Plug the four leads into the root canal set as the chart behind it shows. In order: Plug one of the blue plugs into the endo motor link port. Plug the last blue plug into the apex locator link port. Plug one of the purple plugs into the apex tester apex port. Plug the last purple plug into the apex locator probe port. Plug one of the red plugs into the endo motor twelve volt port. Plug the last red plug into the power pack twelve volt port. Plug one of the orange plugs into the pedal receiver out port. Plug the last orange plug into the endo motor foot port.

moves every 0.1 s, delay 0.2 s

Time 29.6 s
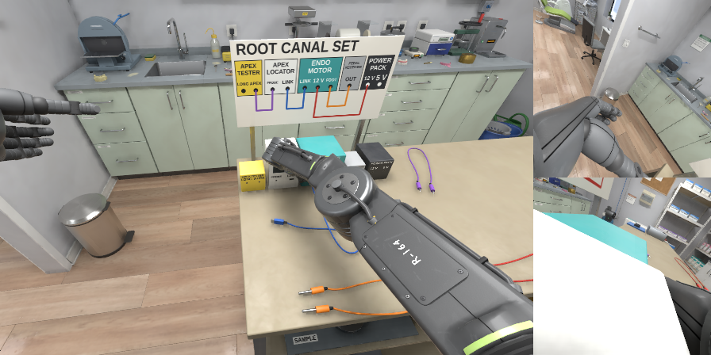C541 R535633396507595530600491503003t510529589i515551592m505538552r491537547l482535543e534572315 L436537319534547581592468479081t513510603i518411604m503411605r489410602l476412586e393503225 E493541

R502499496500490499500
R502499495500492500500
R501498496499494500500
R501498497
hold
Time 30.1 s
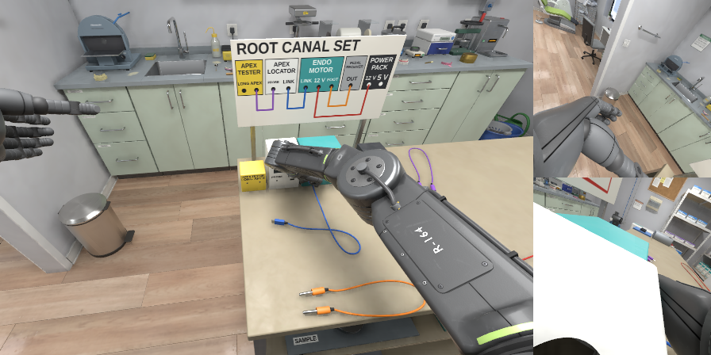C541 R536633394505595531599490513004t513528590i515551592m505538552r491537547l482535543e545564316 L437538319535547581592468479081t513510603i518411604m503411605r489410602l476412586e393503224 E493541

hold
Rt504521486i506477482r500500499
Rt504523484i506475480
Rt502513494i503485492
Rt500501500i500499500r500500501
Rt500499500i500501500
Rt500499499i500501499
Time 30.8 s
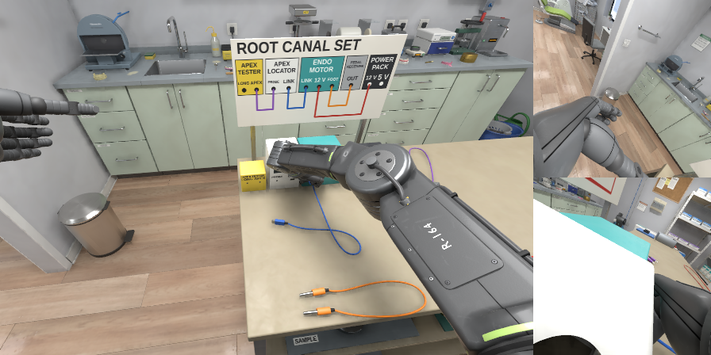C541 R536633393505595530598490515004t513527590i515551593m505538552r491536547l482535543e546564316 L437538318535547581592468479081t513510603i518411604m503411605r489410602l476412586e393503223 E493541

Rt500499499i500501499
Rt500498499i500502499
Rt500497500
hold
R500494496t501500500i500501500m500499502r500499501l500500501
R500484492m500499505r500500503l500498502
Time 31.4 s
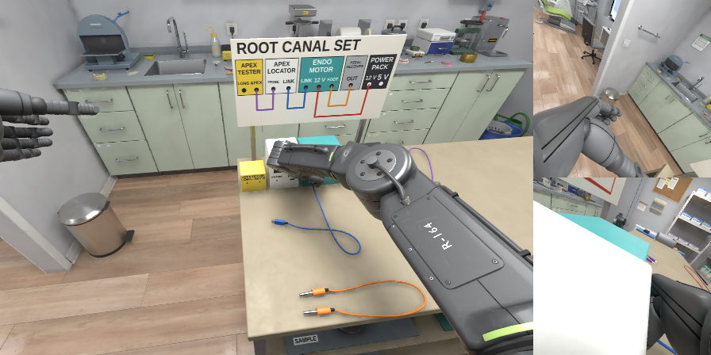C541 R536632393505595530598490515011t513523590i515554592m505538553r491536548l482535543e546564316 L437538318535547581592468479081t513510603i518411604m503411605r489410602l476412586e393503224 E493541

R498475486500496501500t501502500r500498504l501498505
R496469477500488501500t501501501m500500505r500500503l500499503
R492471469499479502500m500500505r500498503l501498503
R489476464498472502500i500499499r500498503l500499502
R486484463498468502500t499494500i499505499m500499503r500499503l501499502e540466491
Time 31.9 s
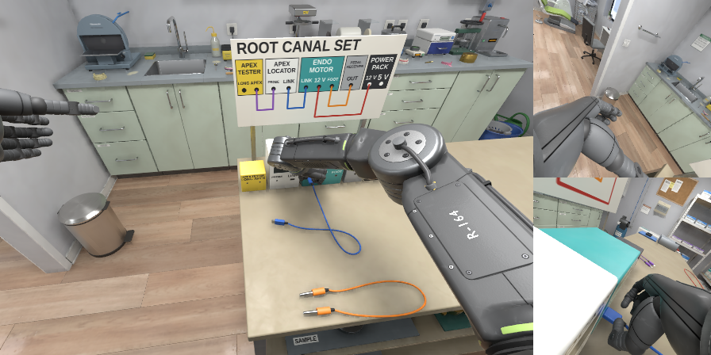C541 R534624387501595531596491526009t514524590i515555592m505537559r492535552l482533547e557552316 L437538318535547581592468479081t513510603i518411604m503411605r489410602l476412586e393503223 E493541

R484490464497466502500t499490501i499509499
R482495466497466502500l500500501
R481498467497466502500t499495500r500500501
R480501469497465502500t500499499e531499491
R480503469497465501500l500501501e533509491
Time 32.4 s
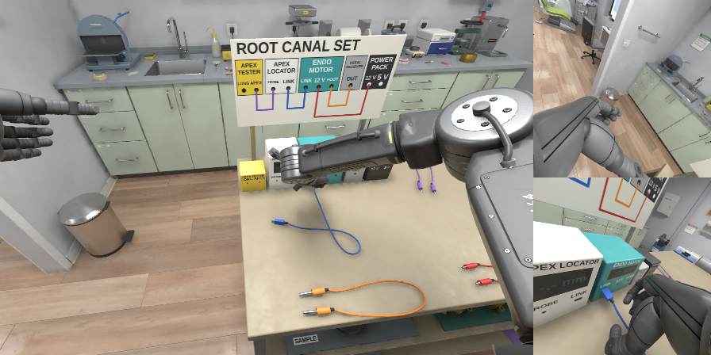C541 R526620372484596524571494570022t513515591i514564591m505536562r492534555l482532549e572541313 L437538319535547581592468479081t513510603i518411604m503411605r489410602l476412586e393503224 E493541

R479507471497465501500e530515492
R478511473497466501500e523517494
R479516477497469501500e517520496
R481521481497473500500e512522498
R484525487498479500500e504522501
